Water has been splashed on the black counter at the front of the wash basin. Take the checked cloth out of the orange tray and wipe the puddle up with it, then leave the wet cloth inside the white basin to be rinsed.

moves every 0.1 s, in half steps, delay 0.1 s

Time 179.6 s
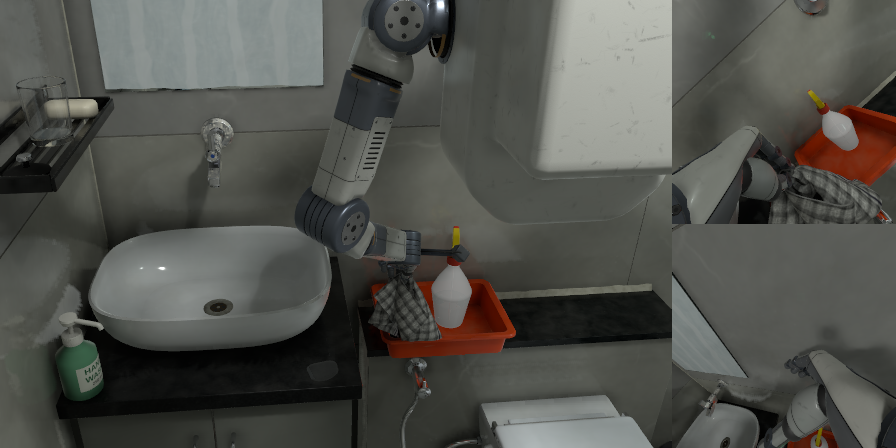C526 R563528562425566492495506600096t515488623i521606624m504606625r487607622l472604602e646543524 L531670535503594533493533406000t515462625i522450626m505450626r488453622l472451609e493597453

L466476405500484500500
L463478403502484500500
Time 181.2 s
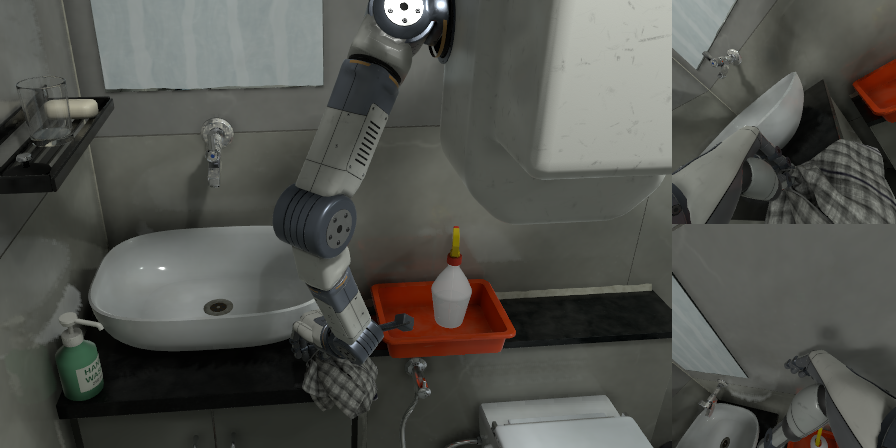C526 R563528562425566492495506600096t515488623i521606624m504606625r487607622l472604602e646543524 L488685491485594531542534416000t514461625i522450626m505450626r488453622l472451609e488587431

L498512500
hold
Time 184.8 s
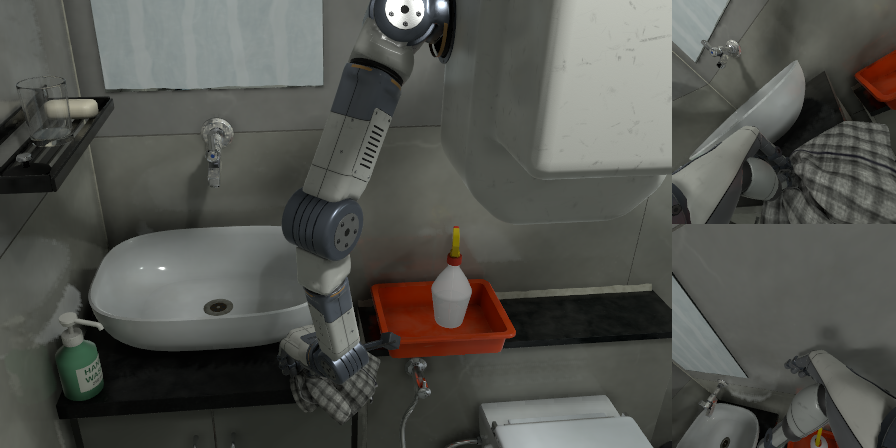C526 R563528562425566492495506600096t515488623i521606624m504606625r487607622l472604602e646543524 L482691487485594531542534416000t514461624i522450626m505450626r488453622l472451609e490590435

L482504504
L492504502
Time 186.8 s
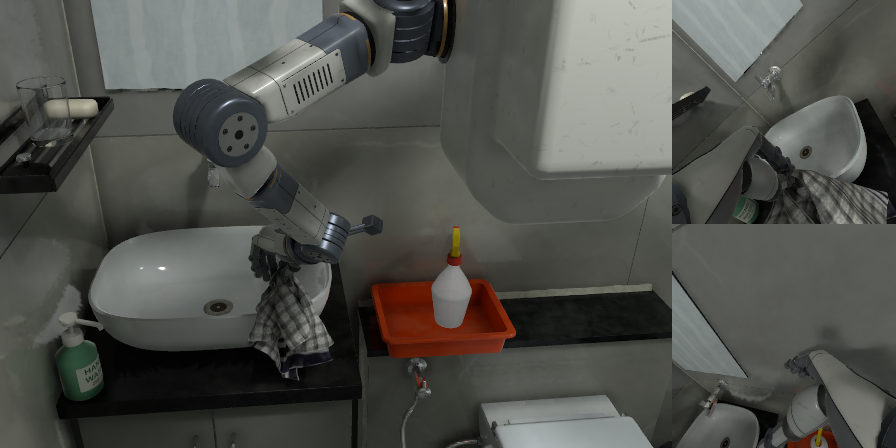C526 R563527562425566492495506600096t515488623i521606624m504606625r487607622l472604602e646543524 L472639492482594529550535421000t514461624i522450626m505450626r488453622l472451609e462553424

L451446580502494502500e438444632
L447462587502492502500e461454625
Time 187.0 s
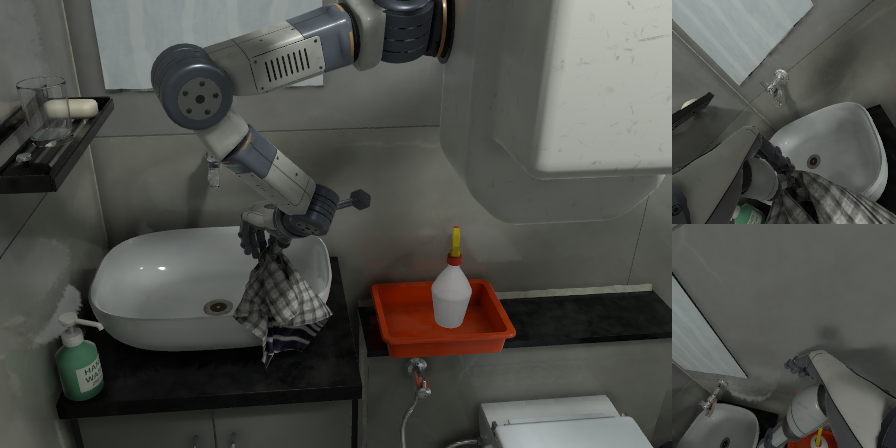C526 R563528562425566492495506600096t515488623i521606624m504606625r487607622l472604602e646543524 L468634497481594529551534421000t514461624i522450626m505450626r488453622l472451609e453547438

L441480590500490502500e481470586
L438508585498488502500e501516506
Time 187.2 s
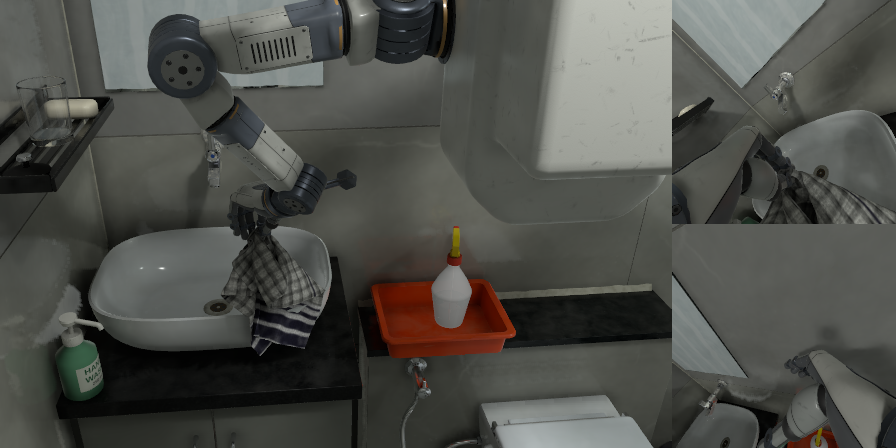C526 R563527562425566492495506600096t515488623i521606624m504606625r487607622l472604602e646543524 L461629508480594528554535423000t514461624i522450626m505450626r488453622l472451609e448541452

L438534576498488500500e518566457
L448560564498490498500e533602452
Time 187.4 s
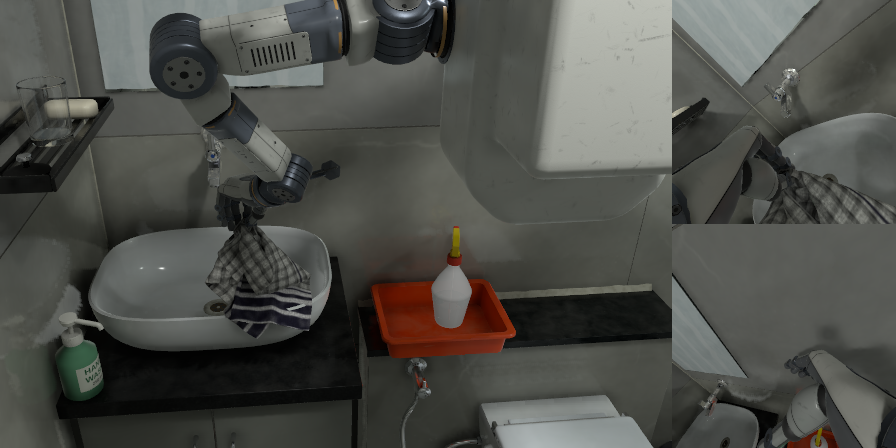C526 R563528562425566492495507600096t515488623i521606624m504606625r487607622l472604602e646543524 L456630516479594527556534425000t514461624i522450626m505450626r488453622l472451609e448542454

L456578554498492498500
L467592546498494498500
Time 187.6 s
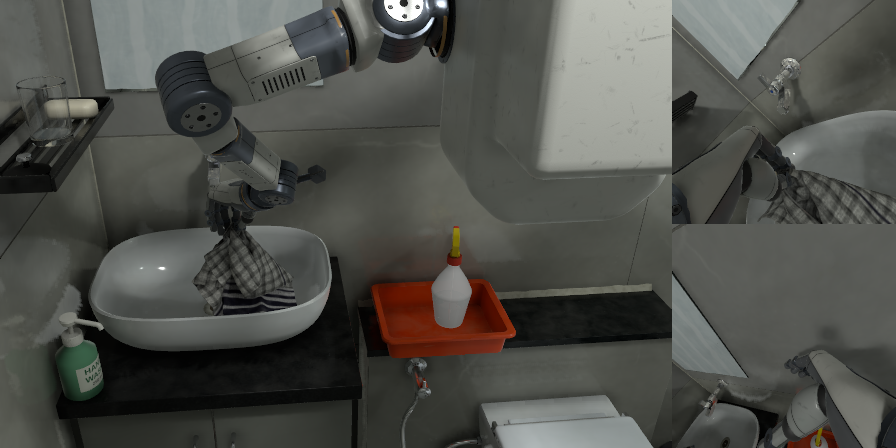C526 R563527562425566492495506600096t515488623i521606624m504606625r487607622l472604602e646543524 L450636523478594526559534427000t514461624i522450626m505450626r488453622l472451609e451552449

L474598534500496500500
L484602522m500510494
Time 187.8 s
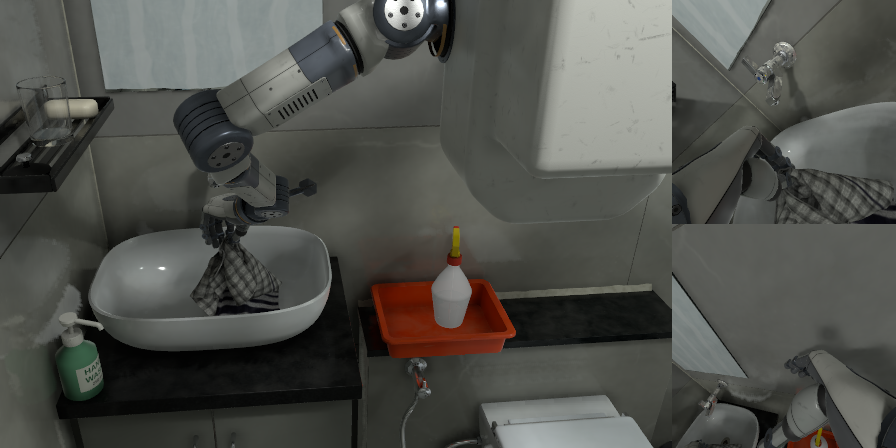C526 R563528562425566492495506600096t515488623i521606624m504606625r487607622l472604602e646543524 L445648530479594525562533429000t514461624i522449626m505450626r488453622l472451609e456564448

L491608514500500500500
L496604509
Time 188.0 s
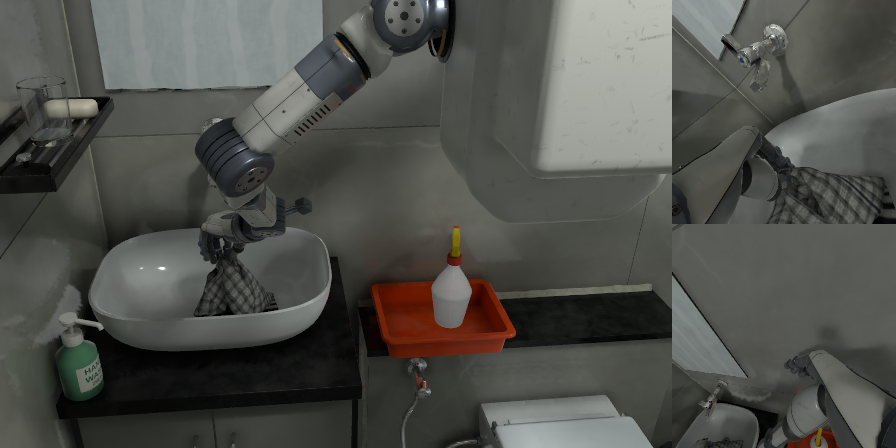C526 R563527562425566492495506600096t515488623i521606624m504606625r487607622l472604602e646543524 L443658532478594525562533429000t514461624i522449626m506450626r488453622l472451609e461574451

L499592504
L500574500
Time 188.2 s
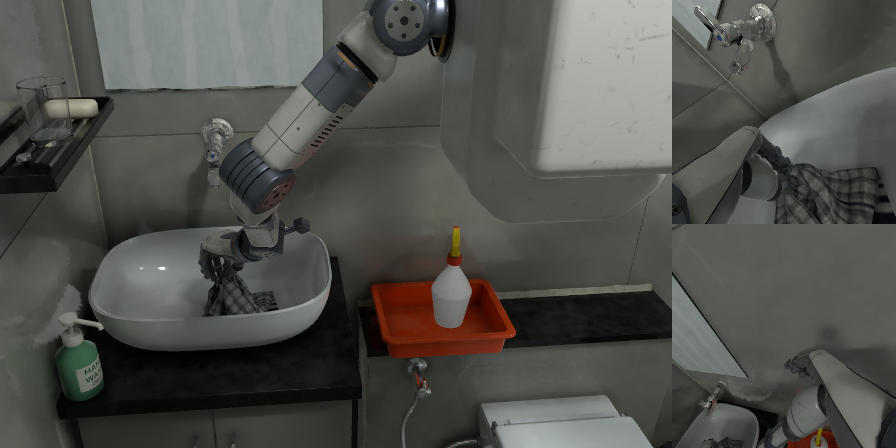C526 R563528562425566492495506600096t515488623i521606624m504606625r487607622l472604602e646543524 L442669534478594525563533429000t514461624i522449626m506450626r488453622l472451609e468582455

L502556500
L502536500
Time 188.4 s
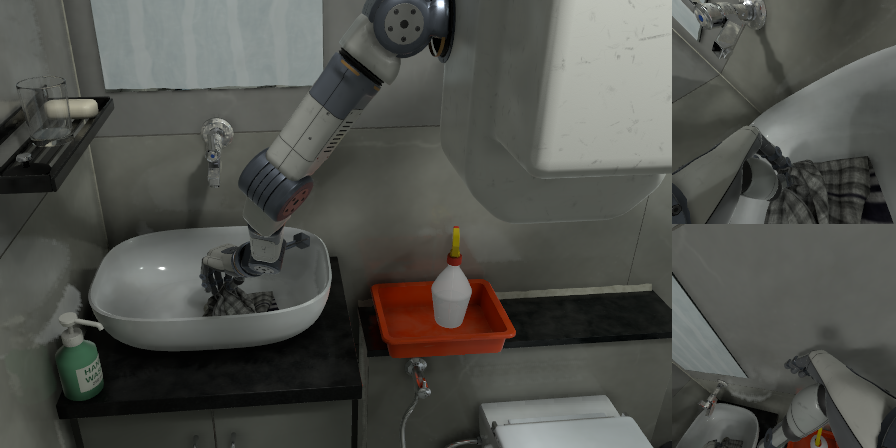C526 R563528562425566492495506600096t515488623i521606624m504606625r487607622l472604602e646543524 L442675534478594525563533429000t514461624i522449626m506450626r488453622l472451609e474587459

L502522500
L502510500
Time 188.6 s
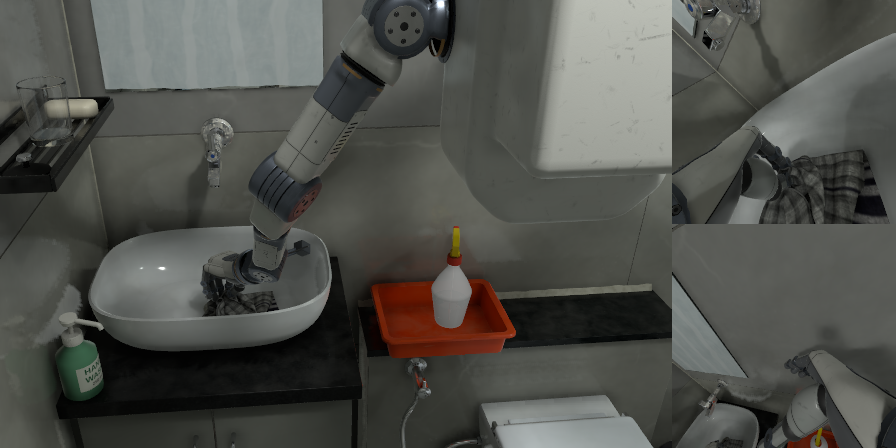C526 R563528562425566492495506600096t515488623i521606624m504606625r487607622l472604602e646543524 L442680534478594525563533429000t514461624i522449626m506450626r488453622l472451609e477590463

hold
hold
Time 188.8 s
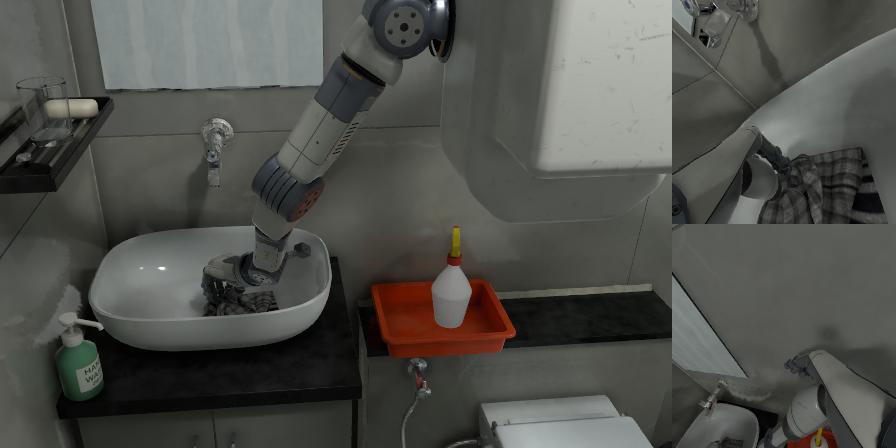C526 R563528562425566492495506600096t515488623i521606624m504606625r487607622l472604602e646543524 L442680534478594525563533429000t514461624i522449626m506450626r488453622l472451609e478590464

hold
hold
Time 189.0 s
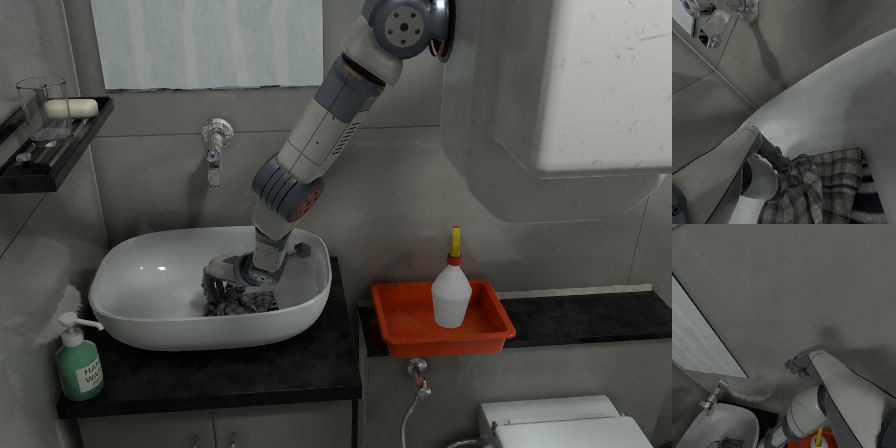C526 R563528562425566492495506600096t515488623i521606624m504606625r487607622l472604602e646543524 L442680534478594525563533429000t514461624i522449626m506450626r488453622l472451609e478590464

hold
hold
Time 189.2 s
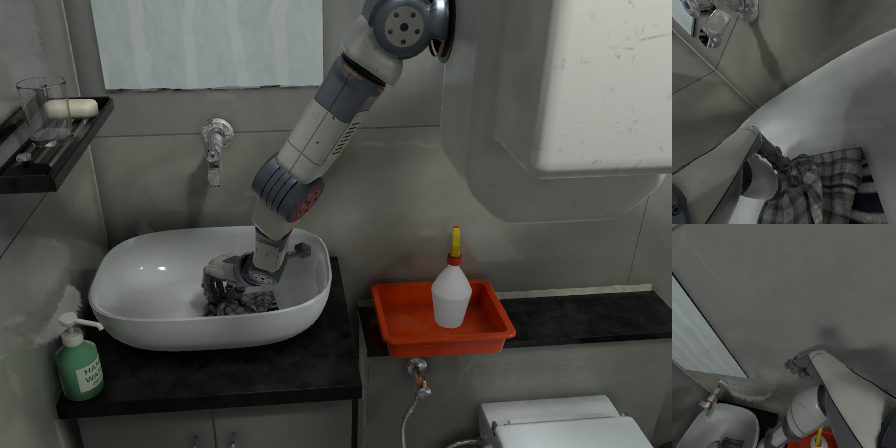C526 R563528562425566492495506600096t515488623i521606624m504606625r487607622l472604602e646543524 L442680534478594525563533429000t514461624i522449626m506450626r488453622l472451609e478590464

hold
hold
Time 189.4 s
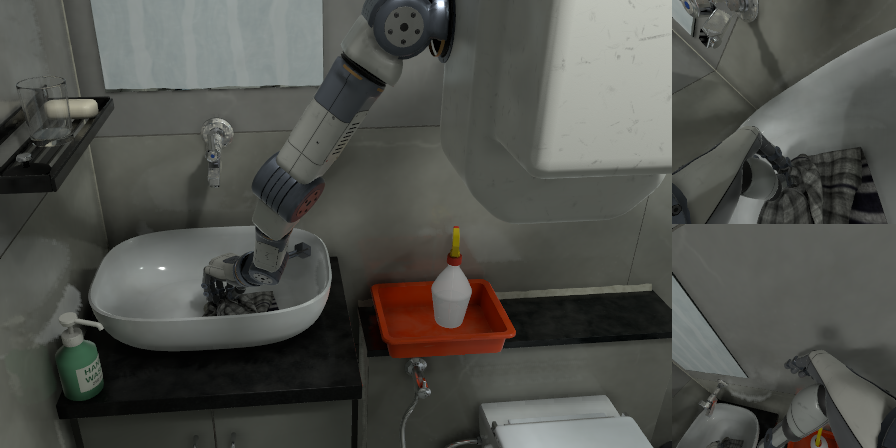C526 R563528562425566492495506600096t515488623i521606624m504606625r487607622l472604602e646543524 L442680534478594525563533429000t514461624i522449626m506450626r488453622l472451609e478590464

hold
hold
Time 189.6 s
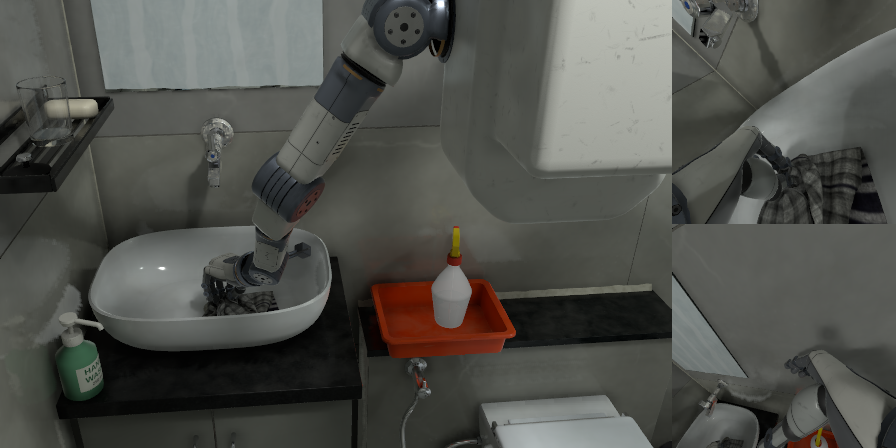C526 R563528562425566492495506600096t515488623i521606624m504606625r487607622l472604602e646543524 L442680534478594525563533429000t514461624i522449626m506450626r488453622l472451609e478590464

hold
hold
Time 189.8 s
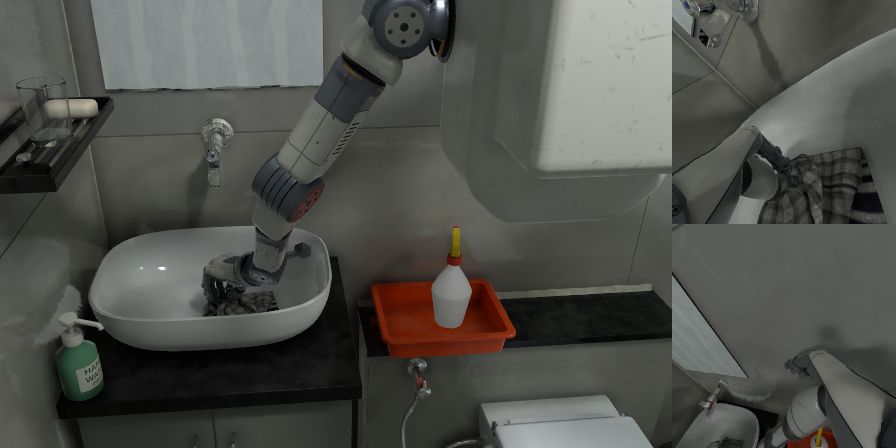C526 R563528562425566492495506600096t515488623i521606624m504606625r487607622l472604602e646543524 L442680534478594525563533429000t514461624i522449626m506450626r488453622l472451609e478590464

Lt504473488i497515494m499507496r499496501l499497501
Lt502498498i499489502m498487501r498482503l496484503
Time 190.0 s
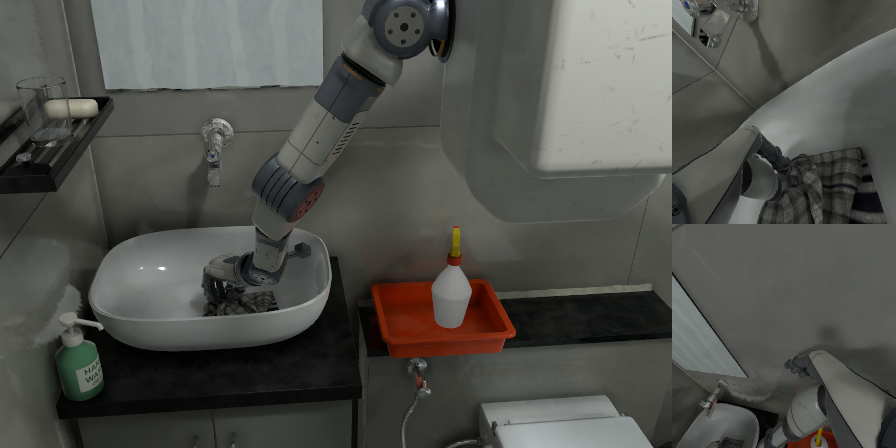C526 R563528562425566492495506600096t515488623i521606624m504606625r487607622l472604602e646543524 L442680534478594525563533429000t514461624i522449626m506450626r488453622l472451609e478590464

Lt501528502i500467502m498465501r498463502l497465501
Lt502538501i501463500m499461500r498459499l502466499
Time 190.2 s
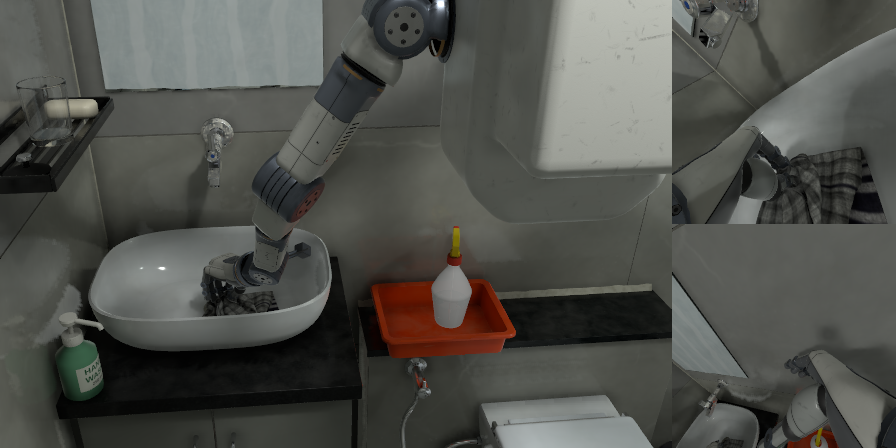C526 R563528562425566492495506600096t515488623i521606624m504606625r487607622l472604602e646543524 L442680534478594525563533429000t513460624i520447626m505447626r487448623l470446611e478590464

Lt500539500i501467497m499471498r501472497l503473495
Lt500520498i500484497m500486498r502488497
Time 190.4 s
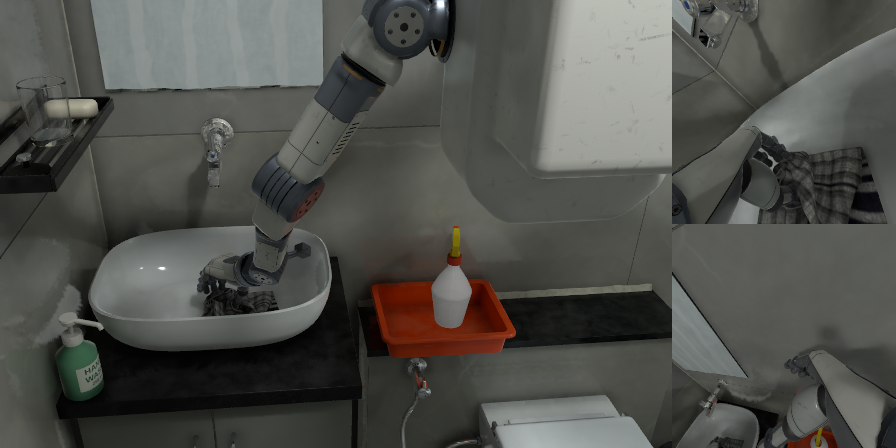C526 R563528562425566492495506600096t515488623i521606624m504606625r487607622l472604602e646543524 L442680534478594525563533429056t515487626i521417628m504415627r485414624l470416611e478590464

Lr502496499l501492497
hold
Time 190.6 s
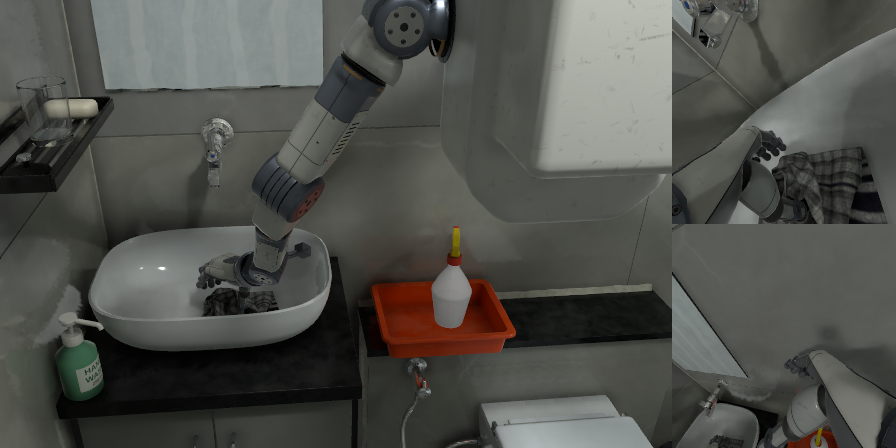C526 R563528562425566492495506600096t515488623i521606624m504606625r487607622l472604602e646543524 L442680534478594525563533429075t515498625i521408626m504408626r486408622l472411609e478590464

hold
hold
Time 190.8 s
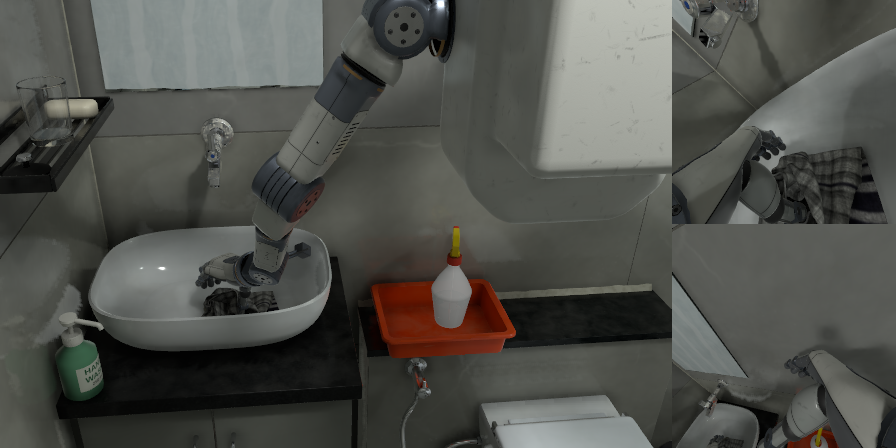C526 R563528562425566492495506600096t515488623i521606624m504606625r487607622l472604602e646543524 L442680534478594525563533429078t515500624i521407625m504407626r487407622l472407608e478590464

hold
hold
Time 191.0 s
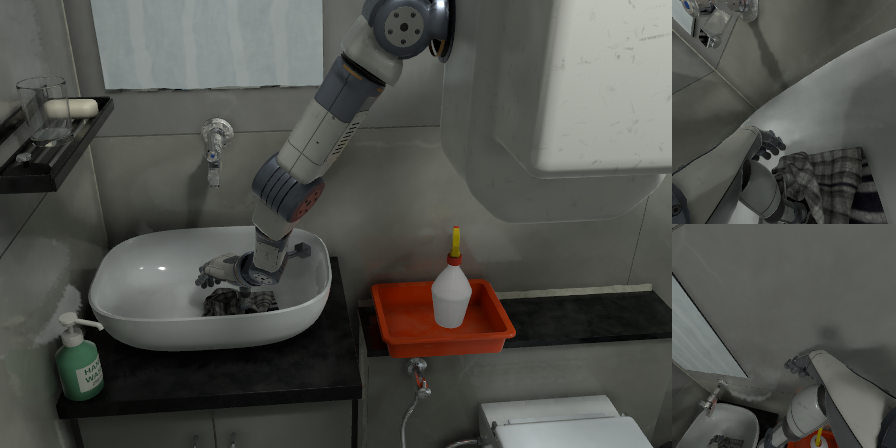C526 R563528562425566492495506600096t515488623i521606624m504606625r487607622l472604602e646543524 L442680534478594525563533429078t515500624i521407625m504406626r487407622l472406608e478590464

hold
hold
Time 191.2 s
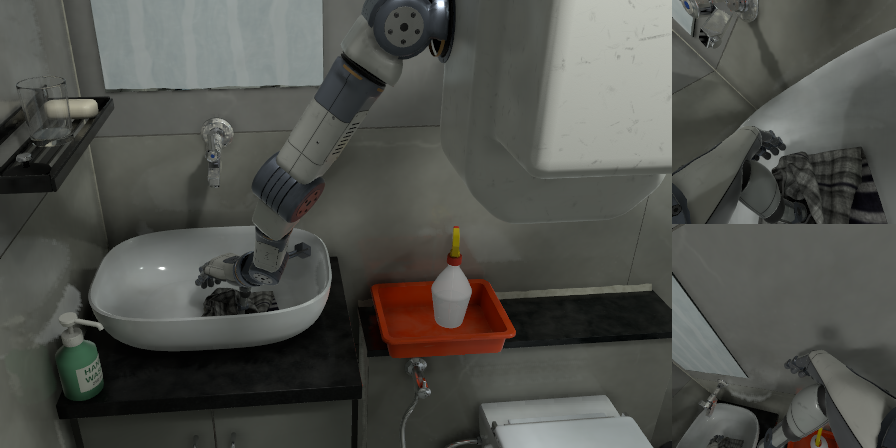C526 R563528562425566492495506600096t515488623i521606624m504606625r487607622l472604602e646543524 L442680534478594525563533429078t515500624i521407625m504406626r487407622l472406607e478590464

L500496500
L502490498
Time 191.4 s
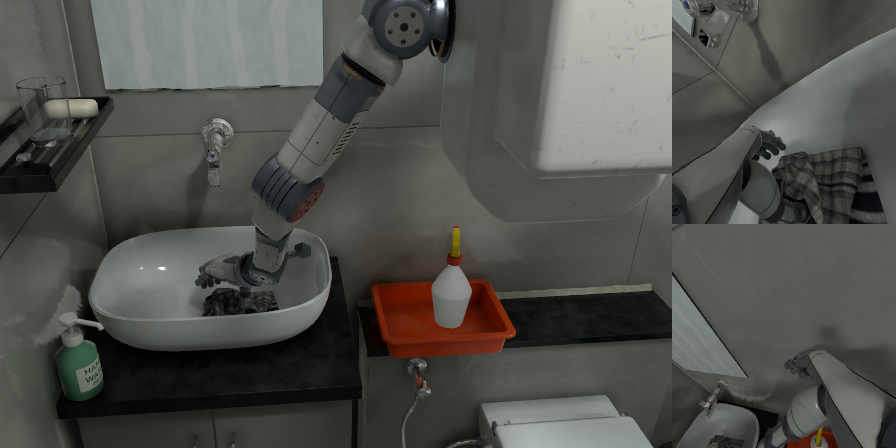C526 R563528562425566492495506600096t515488623i521606624m504606625r487607622l472604602e646543524 L442680534478594525563533429078t515500624i521407625m504406626r487407622l472406607e478590464

L501478496
L503462495
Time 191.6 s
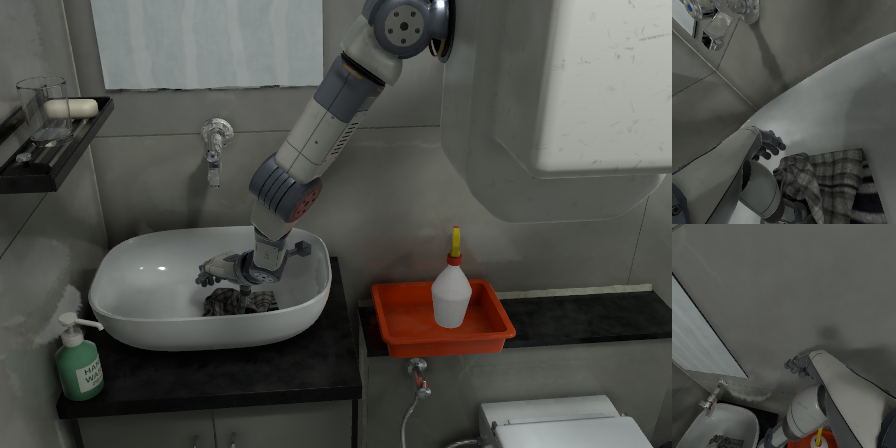C526 R563528562425566492495506600096t515488623i521606624m504606625r487607622l472604602e646543524 L442679534478594525563533429078t515500624i521407625m504406626r487407622l472406607e477590462

L505444493
L508430488
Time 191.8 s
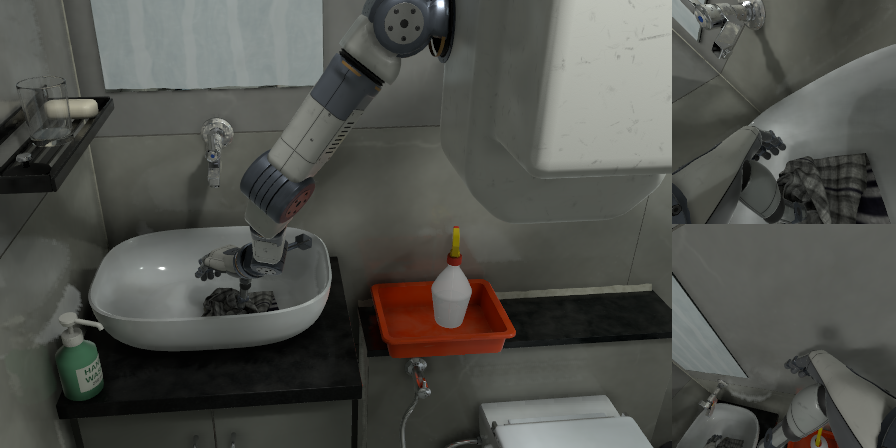C526 R563528562425566492495506600096t515488623i521606624m504606625r487607622l472604602e646543524 L443674533478594525562533429078t515500624i521407625m504406626r487407622l472406607e474588459

L515422485
L520420479498502498500
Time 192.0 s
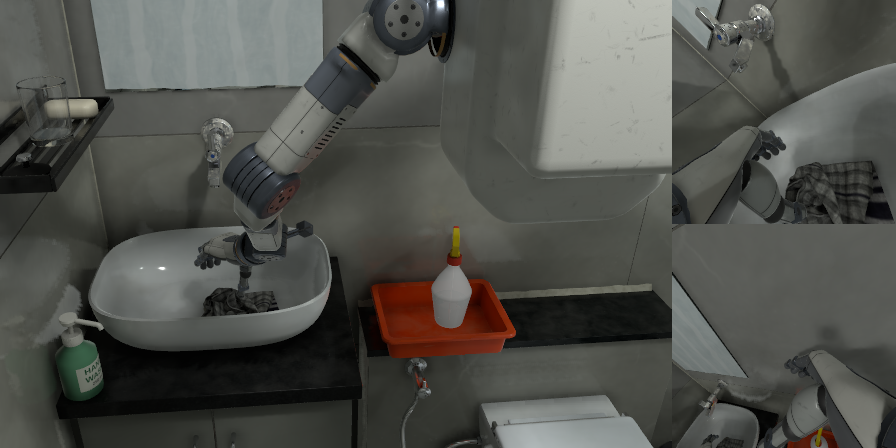C526 R563528562425566492495506600096t515488623i521606624m504606625r487607622l472604602e646543524 L443667532478594525562533429078t515500624i521407625m504406626r487407622l472406607e470583453

L525420474498504498500
L530424469
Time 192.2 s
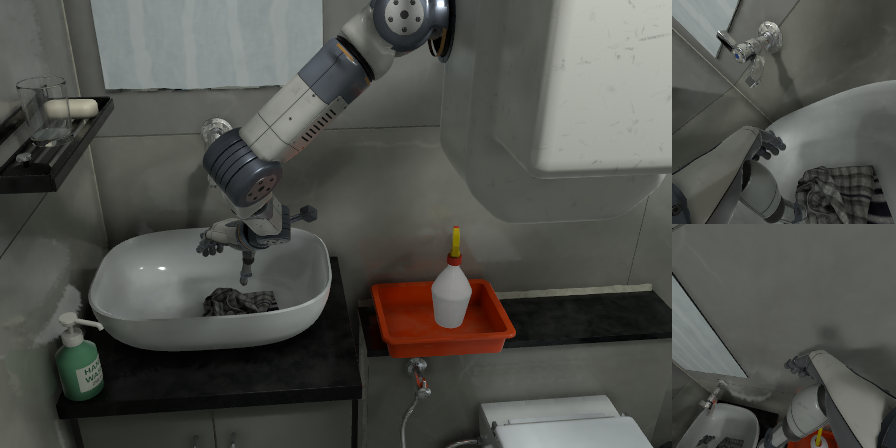C526 R563528562425566492495506600096t515488623i521606624m504606625r487607622l472604602e646543524 L446659530478595524562533429078t515500624i521407625m504406626r487407622l472406607e464577449

L531428465500504500500
L533430462500504500500
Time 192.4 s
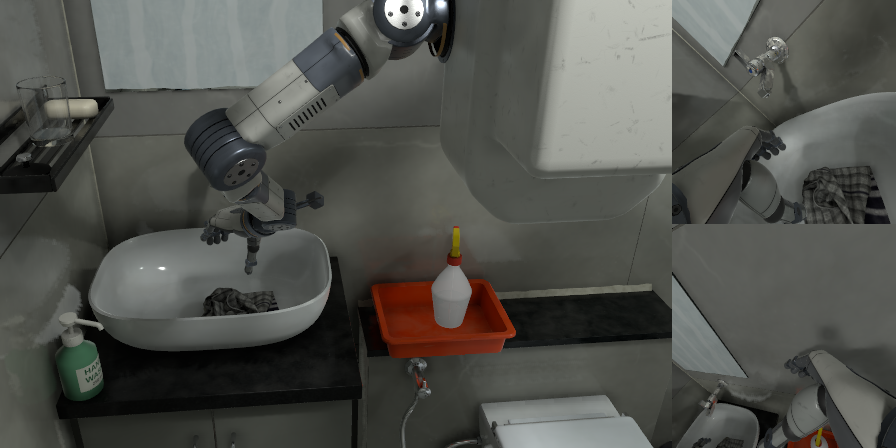C526 R563528562425566492495506600096t515488623i521606624m504606625r487607622l472604602e646543524 L449650526479595524561532428078t515500624i521407625m504406626r487407622l472406607e460569445

L531440465500504498500
L528452470
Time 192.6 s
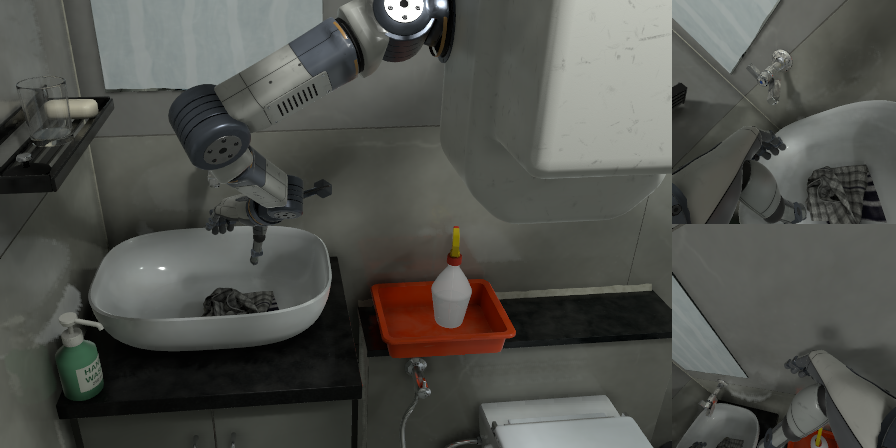C526 R563528562425566492495506600096t515488623i521606624m504606625r487607622l472604602e646543524 L454641521479595524560532426078t515500624i521407625m504406626r487407622l472406607e456561443

L520464477500502500500
L512476487
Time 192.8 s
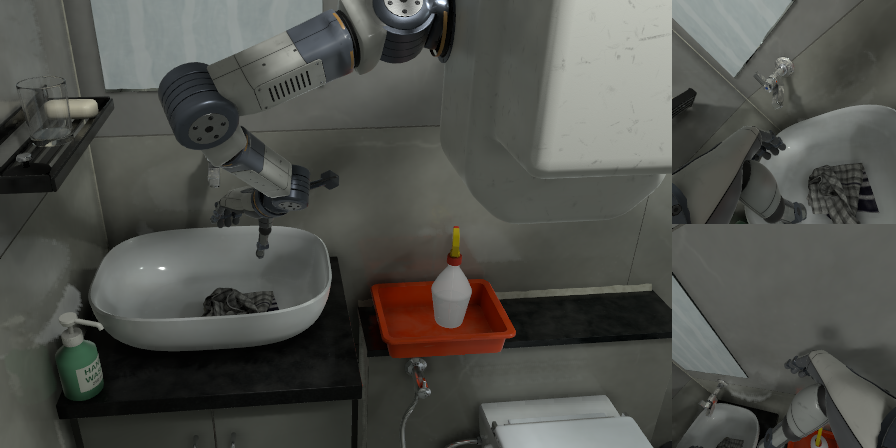C526 R563528562425566492495506600096t515488623i521606624m504606625r487607622l472604602e646543524 L457636517480595524559531426078t515500624i521407625m504406626r487407622l472406607e453555444

L507488494
L502496498
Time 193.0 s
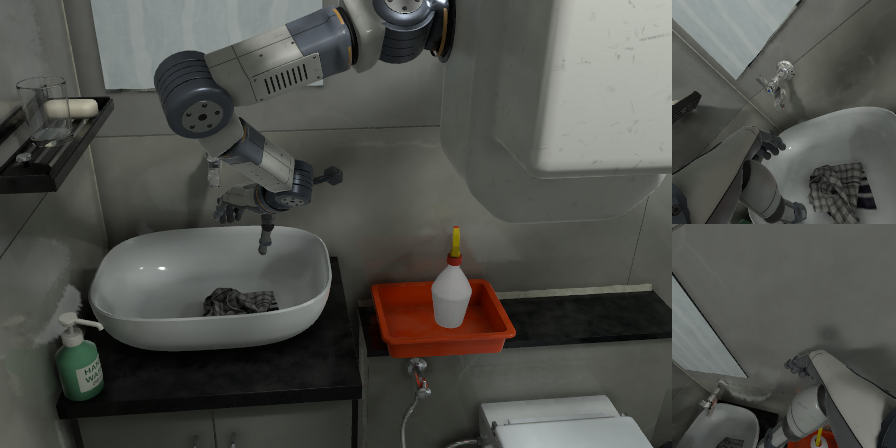C526 R563528562425566492495506600096t515488623i521606624m504606625r487607622l472604602e646543524 L458634516480595524559531425078t515500624i521407625m504406626r487407622l472406607e451551444

L500500498
hold
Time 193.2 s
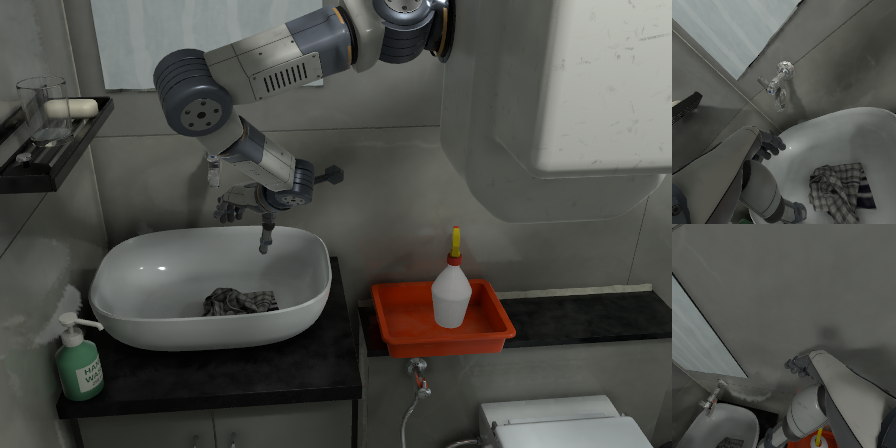C526 R563528562425566492495506600096t515488623i521606624m504606625r487607622l472604602e646543524 L458634516480595524559531425078t515500624i521407625m504406626r487407622l472406607e451551445

hold
hold
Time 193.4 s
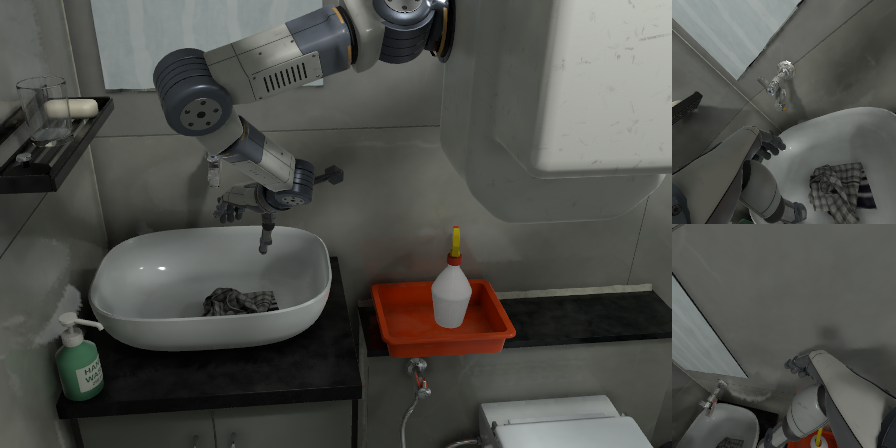C526 R563528562425566492495506600096t515488623i521606624m504606625r487607622l472604602e646543524 L458634516480595524559531425078t515500624i521407625m504406626r487407622l472406607e451551445

hold
hold
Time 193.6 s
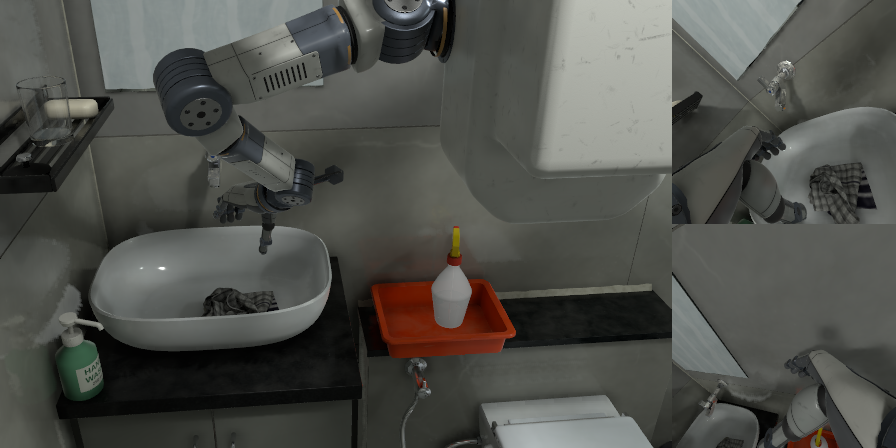C526 R563528562425566492495506600096t515488623i521606624m504606625r487607622l472604602e646543524 L458634516480595524559531425078t515500624i521407625m504406626r487407622l472406607e451551445

hold
hold
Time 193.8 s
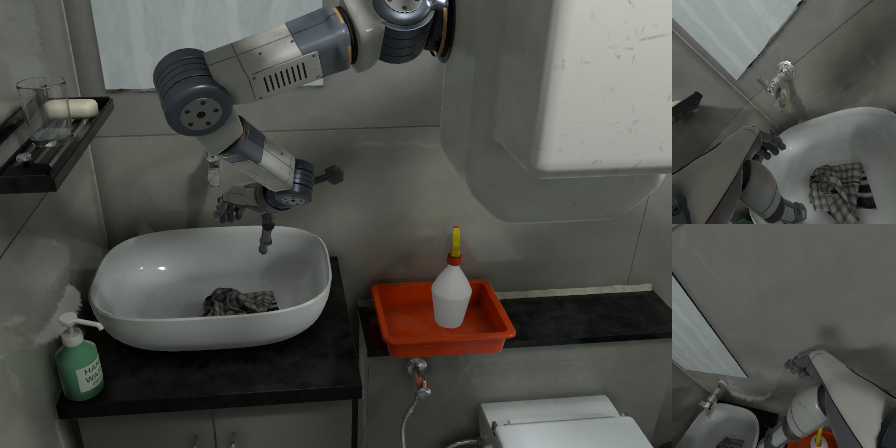C526 R563528562425566492495506600096t515488623i521606624m504606625r487607622l472604602e646543524 L458634516480595524559531425078t515500624i521407625m504406626r487407622l472406607e451551445

hold
hold
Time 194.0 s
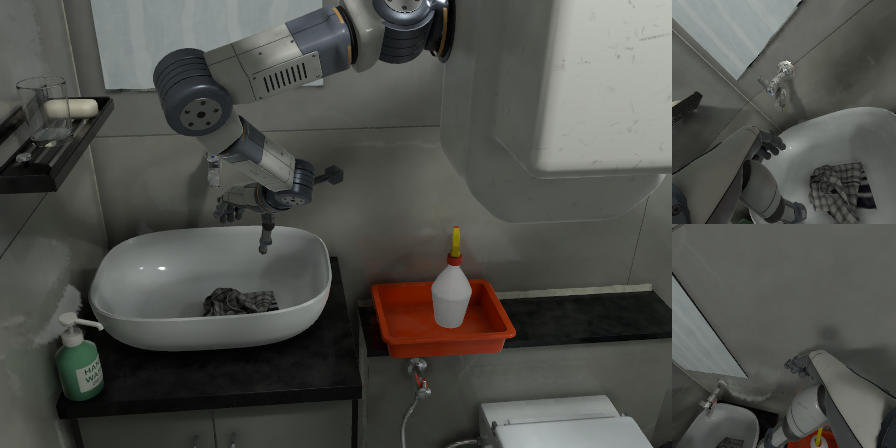C526 R563528562425566492495506600096t515488623i521606624m504606625r487607622l472604602e646543524 L458634516480595524559531425078t515500624i521407625m504406626r487407622l472406607e451551445

hold
hold
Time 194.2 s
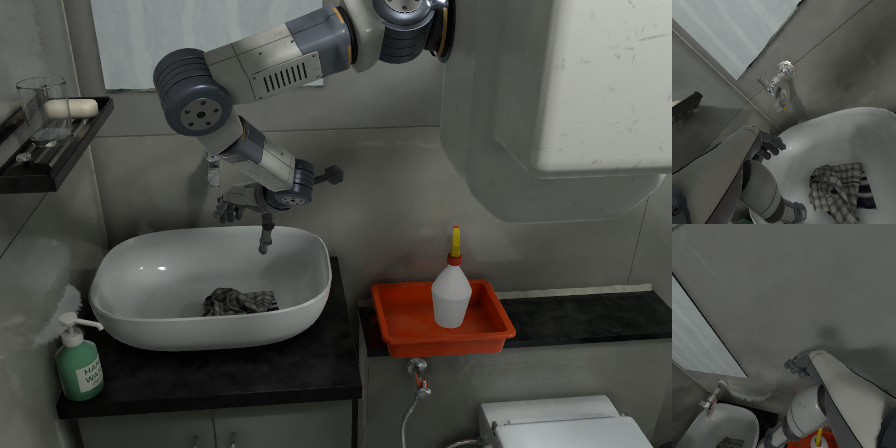C526 R563528562425566492495506600096t515488623i521606624m504606625r487607622l472604602e646543524 L458634516480595524559531425078t515500624i521407625m504406626r487407622l472406607e451551445

hold
hold
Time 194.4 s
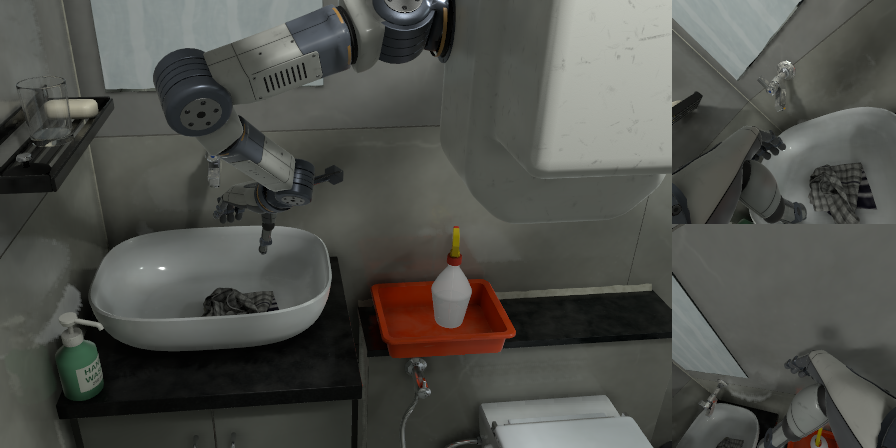C526 R563528562425566492495506600096t515488623i521606624m504606625r487607622l472604602e646543524 L458634516480595524559531425078t515500624i521407625m504406626r487407622l472406607e451551445

hold
hold
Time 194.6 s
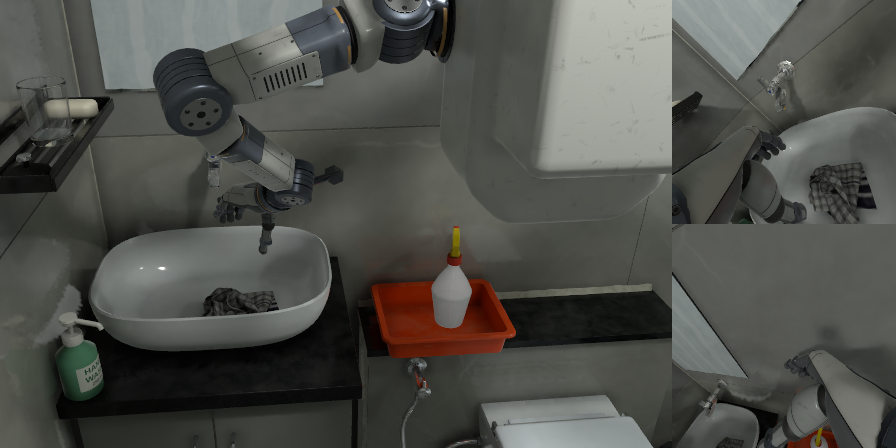C526 R563528562425566492495506600096t515488623i521606624m504606625r487607622l472604602e646543524 L458634516480595524559531425078t515500624i521407625m504406626r487407622l472406607e451551445

done
